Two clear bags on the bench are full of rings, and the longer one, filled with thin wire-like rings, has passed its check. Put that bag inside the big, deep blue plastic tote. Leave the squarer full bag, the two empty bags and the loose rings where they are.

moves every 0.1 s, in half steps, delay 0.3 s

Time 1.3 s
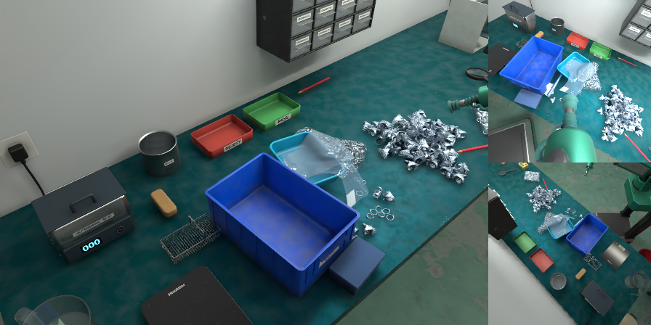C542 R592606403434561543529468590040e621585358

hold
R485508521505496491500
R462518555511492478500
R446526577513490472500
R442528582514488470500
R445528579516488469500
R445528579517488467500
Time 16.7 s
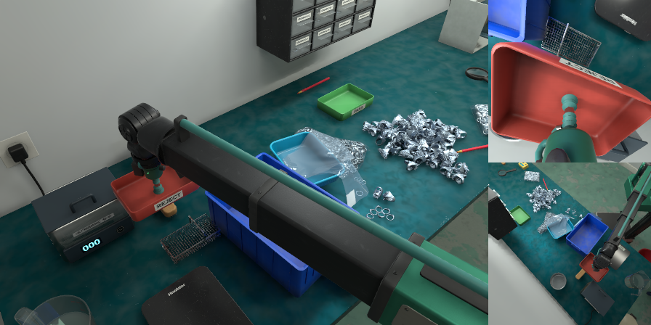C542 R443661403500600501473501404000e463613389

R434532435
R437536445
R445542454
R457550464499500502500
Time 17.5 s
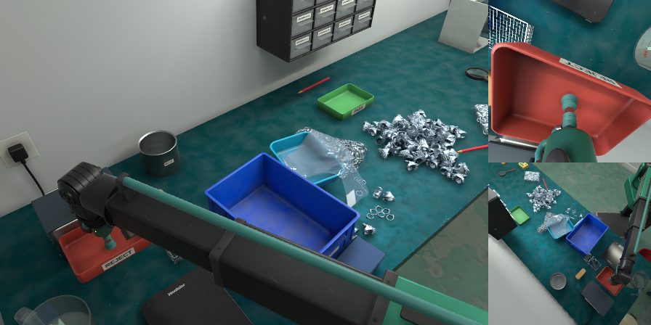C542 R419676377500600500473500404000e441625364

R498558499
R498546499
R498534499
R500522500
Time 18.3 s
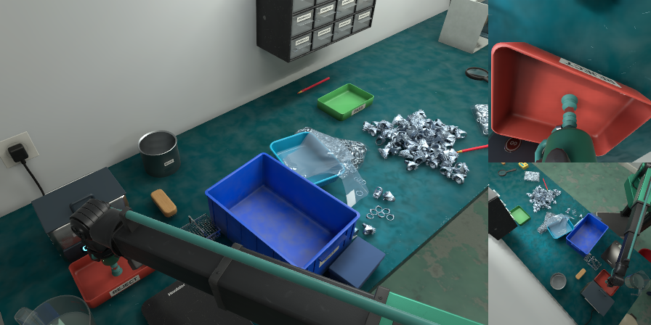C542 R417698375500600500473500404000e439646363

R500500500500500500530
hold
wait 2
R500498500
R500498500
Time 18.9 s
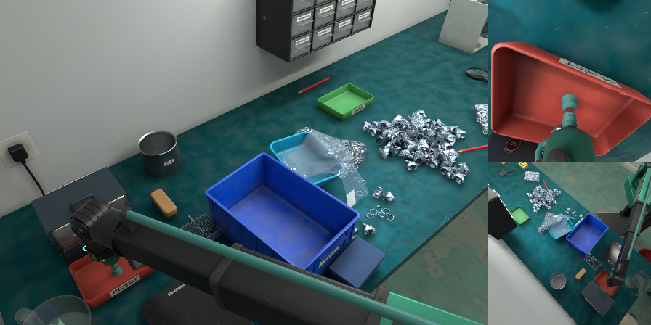C542 R417698375500600500473500404000e439646363

hold
R500498500
R500492500
R503480500500496500500
R504464501500494500500
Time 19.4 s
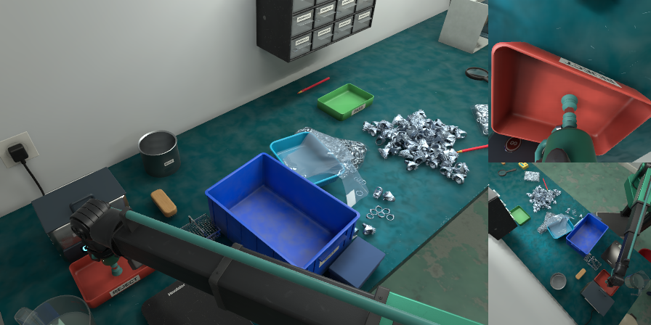C542 R417698375500600500473500404040e439646363

R509448502500490500500
R513436503502486501500
R522434505504480501500
R532438508506476502500
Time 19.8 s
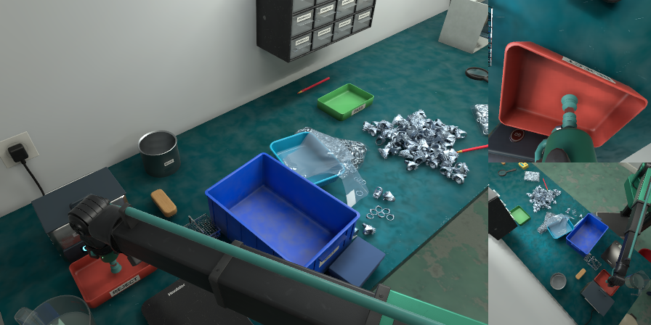C542 R418692376500600500476500403040e440639363

R544444513507470504500
R552448515511468506500
R557450513513468506500
R557450513513466506500
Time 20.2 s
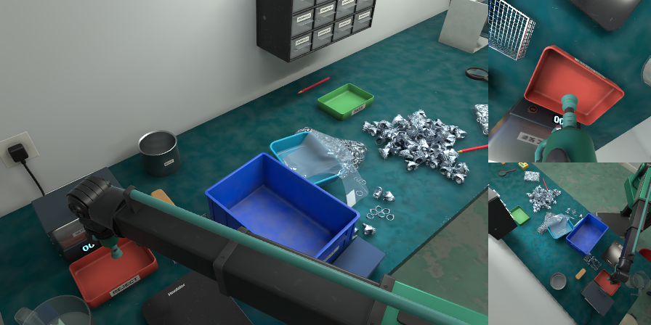C542 R422679377498600503489502401040e444629363

R555452515512466505500
R557452516512466505500
R555452515512466507500
R557452513512466507500
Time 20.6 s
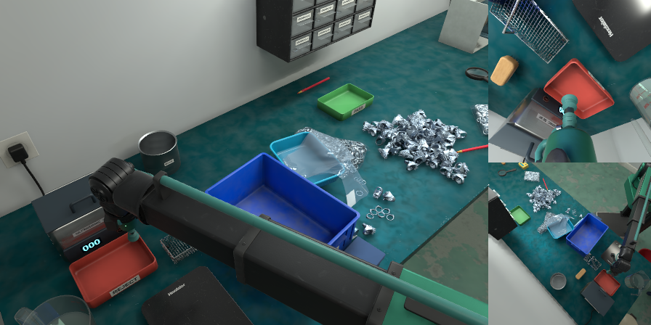C542 R436667380492599511518512402040e463617361

R557452513512468505500
R555456515512468505500
R557460516510466503500
R557470513507466501500
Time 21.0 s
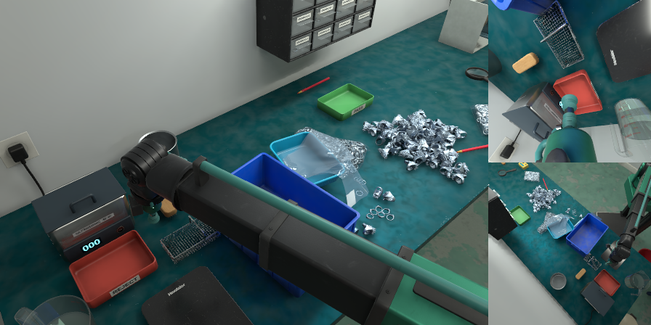C542 R448656383483597517541522412040e478609360

R555486515505466497500
R555496515504464493500
R555502515501464490500
R558506515501464490500
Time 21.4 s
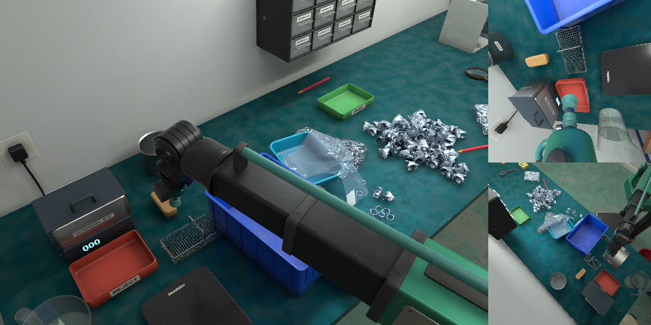C542 R461648386477596518562529427040e492604362

R557506516501466490500
R557506513502466488500
R555506515502466488500
R558506515502464488500
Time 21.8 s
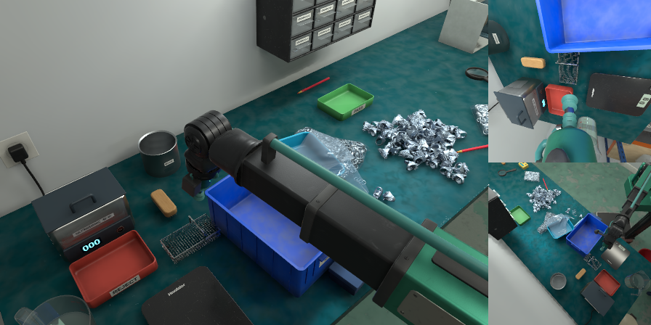C542 R472649389479597514579525444040e500604366

R557504516501464490500
R555504515501466490500
R557506516502466488500
R555506515502466488500
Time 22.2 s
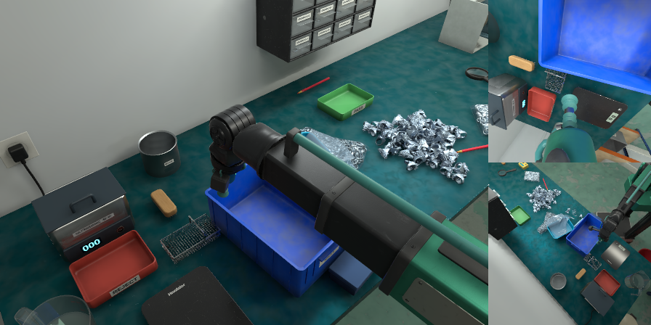C542 R484650392484598510593518467040e509605370

R555506515501466490500
R555508515501464490500
R551518514499466489500
R548534514498468490500
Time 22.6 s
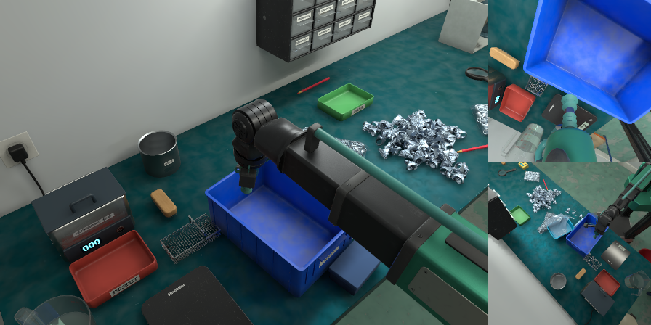C542 R496651396490599507599511492040e517605373

R541556513496472492500
R532574511495476493500
R524584509495482493500
R515586507495488496500
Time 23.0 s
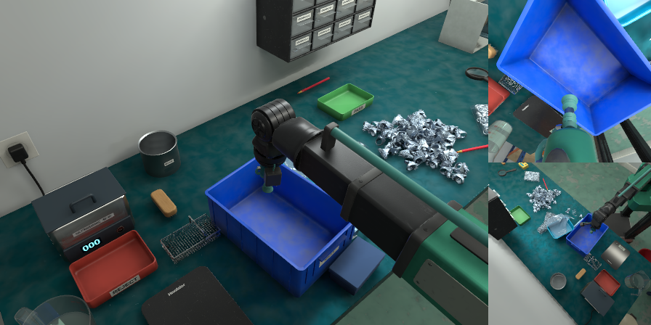C542 R508656399496600504598504518040e525609377

R507586504
R503588500
R500580500
R500570500
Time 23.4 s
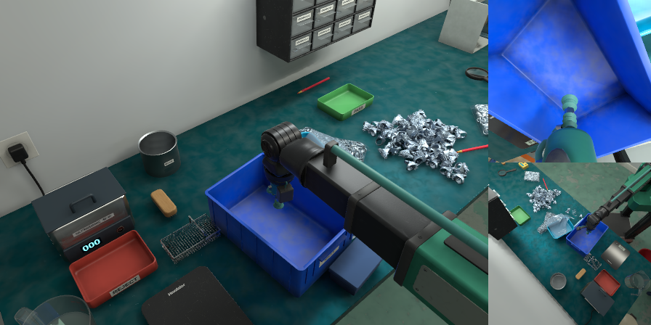C542 R513674401500600500595500532040e528624380

R500552500
R500536500
R500522500
R500516500
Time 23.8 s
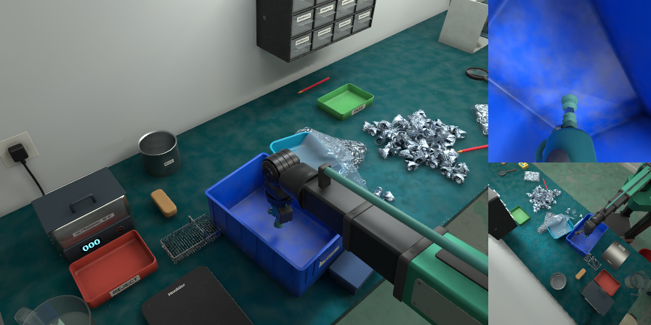C542 R514691401500600500594500533040e528639381

hold
R500502500
hold
hold
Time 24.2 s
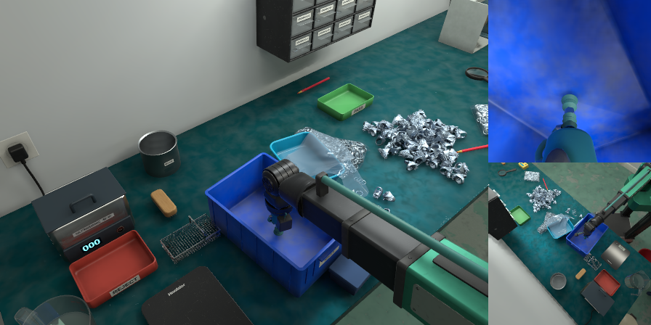C542 R514697401500600500595500533040e528644381

R500504500500500500460
R500508500
hold
hold
hold
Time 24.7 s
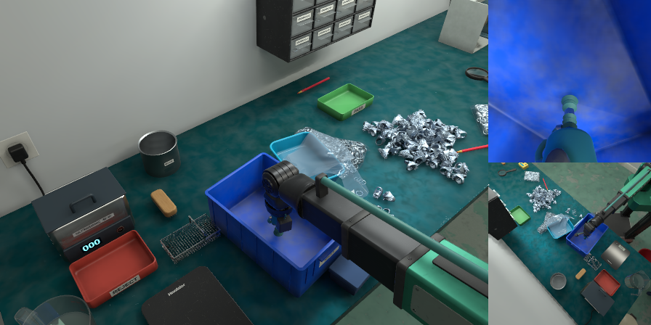C542 R514699401500600500595500533040e528645381

hold
hold
hold
R500498500
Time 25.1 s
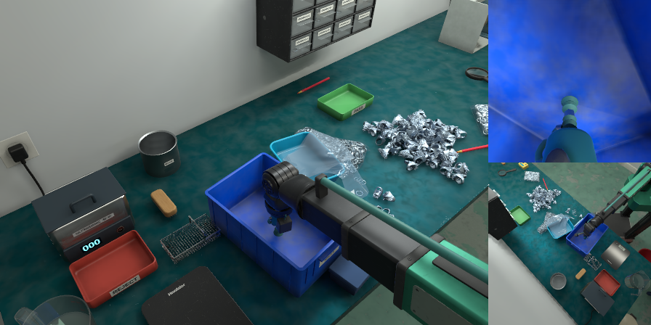C542 R514699401500600500595500533000e528645381

R500492500
R500482500
R503472500
R502458501
R500442503
R500430503
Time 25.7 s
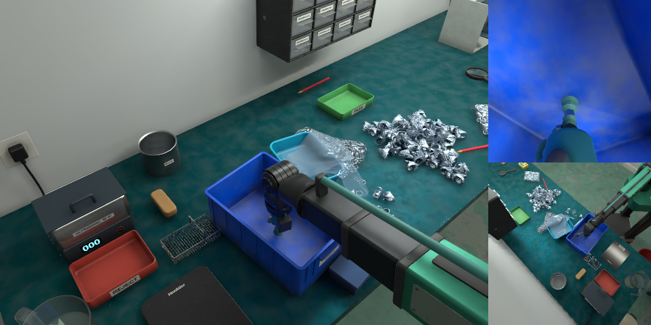C542 R514697401500600500595500533000e528644381

R500426503
R499428504
R498430509500502500500
R496444520500510500500
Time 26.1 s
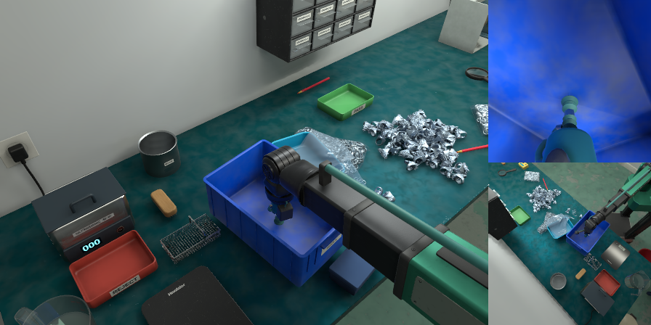C542 R514684401500600500595500533000e528631381

R494458532500518500500
R491474542500526500500
R487484549500532500500
R485490555500534500500
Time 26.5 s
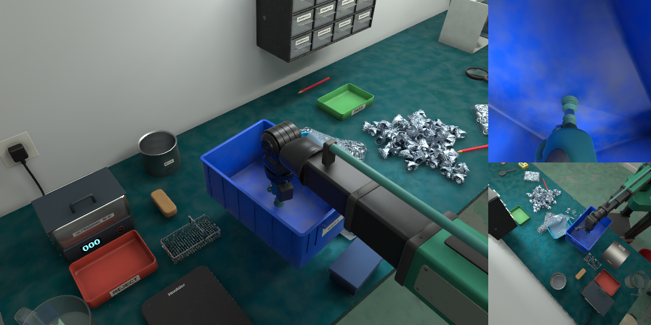C542 R513670405500600500596500528000e527621385

R487490557500534500500
R487488557500536500500
R488490555500536500500
R486490554500534500500
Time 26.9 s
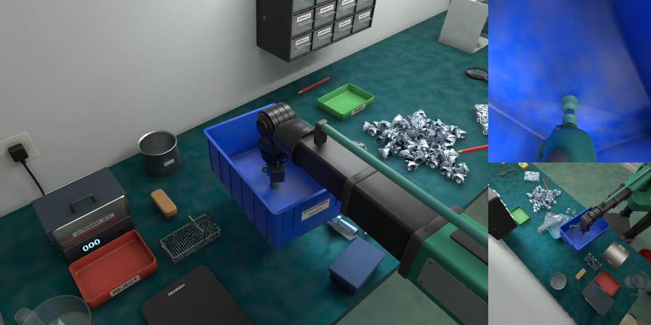C542 R510668416500600500600500503000e524619396

R487490557500534500500
R488490555500534500500
R488490555500536500500
R486490554500536500500
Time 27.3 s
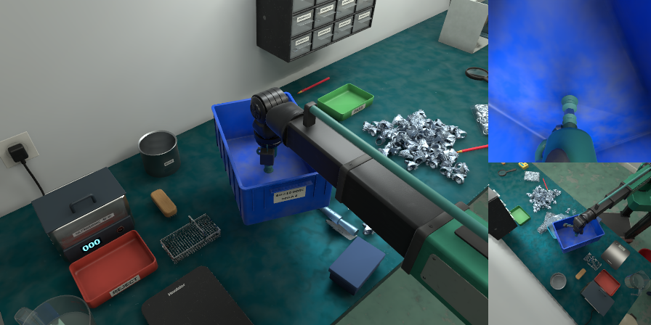C542 R508666428500600500597500476000e521617409

R489490554500534500500
R492492553500534500500
R495492553500534500500
R496494551501534498500
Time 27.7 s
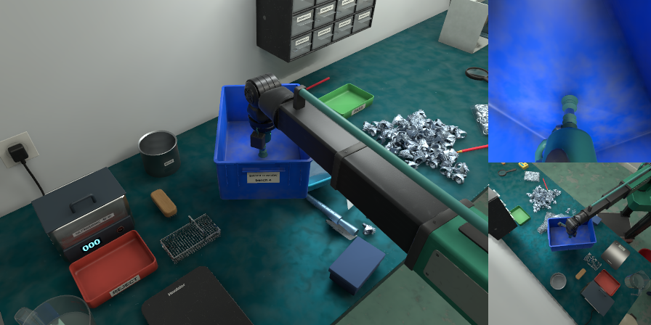C542 R505664439500600500588500453000e518616418

R496494551503536500500
R498494553502536501500
R498492553500534500500
R498492553500534500500
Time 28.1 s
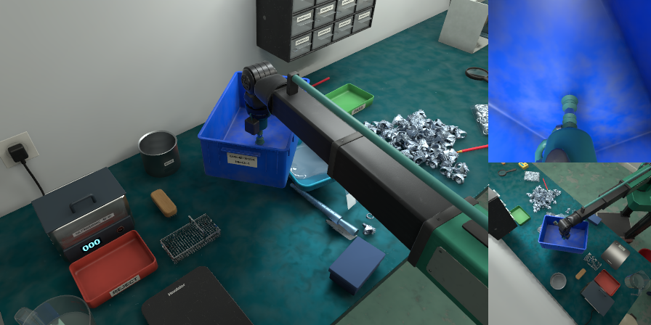C542 R504663451500600500573500431000e516615429

R496494551500534500500
R498494553500536500500
R498494553500536500500
R497494550500534500500
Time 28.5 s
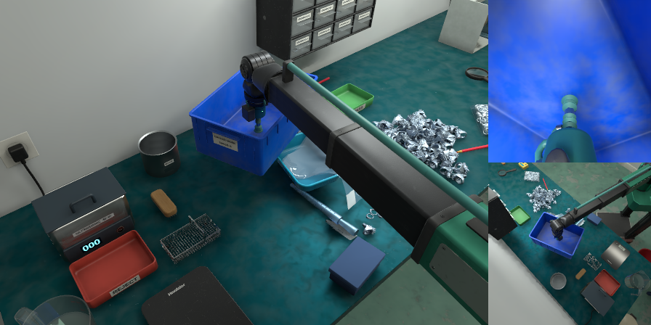C542 R503663462500600500551500414000e515615440

R496492551502534501500
R498492553502534501500
R499494548500532500500
R498494530500520500500
